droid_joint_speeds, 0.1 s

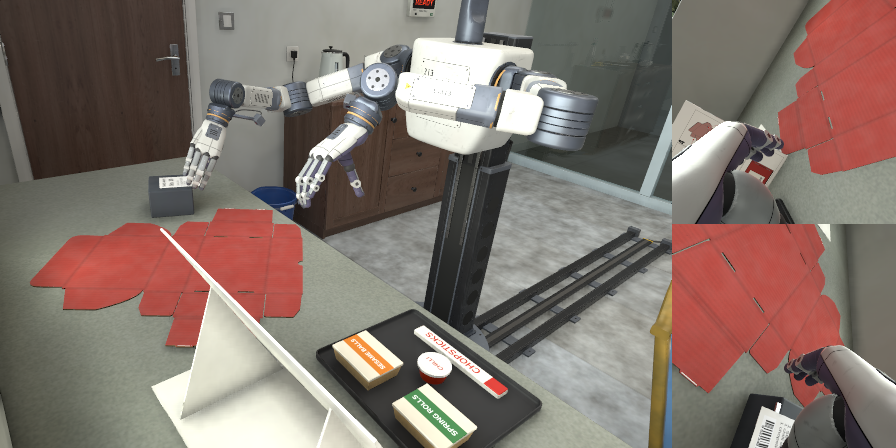R joints 56 46 -46 82 63 -68 -40, 668 -318 907, 22 -33 -92, 57 81 -16, 96, tips 15 -12 123, 21 106 124, 4 106 125, -13 107 122, -28 104 102. L joints 94 41 -89 99 62 -74 42, 622 169 1013, 1 20 -98, -96 27 4, 96, tips 15 12 123, 21 -106 124, 4 -106 125, -13 -107 122, -28 -104 102. Torso joints 676. Base. Camera 1162 823 1366, -58 -69 -44, -78 62 6

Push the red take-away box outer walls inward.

[-0.10, -0.02, -0.02, -0.05, -0.04, 0.12, -0.03, 0.00, 0.000, 0.000, 0.000, 0.000, 0.000, 0.000, 0.000, 0.000, 0.000, 0.000, 0.000, 0.000, 0.000, 0.000, 0.000, -0.22, -0.12, -0.17, -0.63, -0.05, 0.51, -0.73, 0.00, 0.000, 0.000, 0.000, 0.000, 0.000, 0.000, 0.000, 0.000, 0.000, 0.000, 0.000, 0.000, 0.000, 0.000, 0.000, -0.005, 0.000, 0.000, 0.00]
